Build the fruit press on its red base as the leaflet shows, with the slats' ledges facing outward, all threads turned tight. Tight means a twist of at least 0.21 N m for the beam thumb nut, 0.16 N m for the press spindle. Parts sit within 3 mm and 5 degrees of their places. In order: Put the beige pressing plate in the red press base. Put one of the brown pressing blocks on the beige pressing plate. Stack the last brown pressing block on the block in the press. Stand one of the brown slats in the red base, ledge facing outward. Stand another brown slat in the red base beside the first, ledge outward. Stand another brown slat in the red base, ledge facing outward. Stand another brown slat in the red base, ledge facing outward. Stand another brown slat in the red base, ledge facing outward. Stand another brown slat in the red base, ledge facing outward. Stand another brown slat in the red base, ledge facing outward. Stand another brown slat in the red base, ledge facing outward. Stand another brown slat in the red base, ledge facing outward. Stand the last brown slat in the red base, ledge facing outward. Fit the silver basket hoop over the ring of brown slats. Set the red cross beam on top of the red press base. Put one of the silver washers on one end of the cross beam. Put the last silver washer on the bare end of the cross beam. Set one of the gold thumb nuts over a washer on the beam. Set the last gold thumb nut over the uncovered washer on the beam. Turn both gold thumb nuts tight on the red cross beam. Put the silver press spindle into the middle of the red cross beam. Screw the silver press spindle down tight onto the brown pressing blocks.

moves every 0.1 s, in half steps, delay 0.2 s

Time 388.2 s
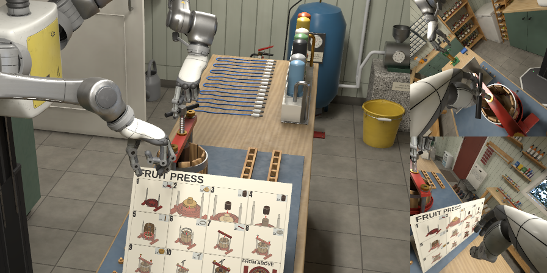C527 R473688573500600500597500525033t514526635i526575635m507575635r489544571e365620544 L491692681507598517534482593000t527415602i530381631m506456570r490460563e473599772

L514500552i501501500
L518500531
L516500519i501505502
L513498514i500506502
L511498512i498509504
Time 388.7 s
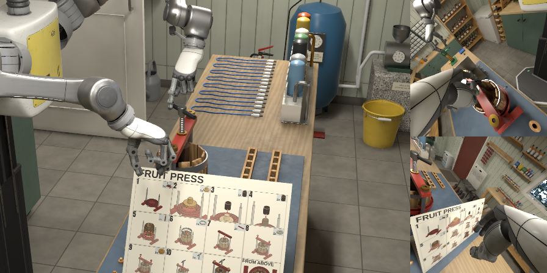C527 R474688573500600500597500525033t514526635i526575635m507575635r489544571e365620544 L492692695506599516534483593000t527415602i533374628m506456570r490460563e470602783

Li497511504
L504498509i496513505
Li496514506
Li496514506
Li496514506
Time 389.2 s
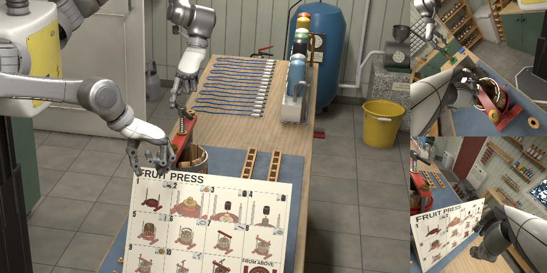C527 R474688573500600500597500525033t514526635i526575635m507575635r489544571e365620544 L493692696506598516534483592000t527415602i533375628m506456570r490460563e470602784

Li496513505
L499500504i496514505
L494500499
L489500494i497515505
L484498491
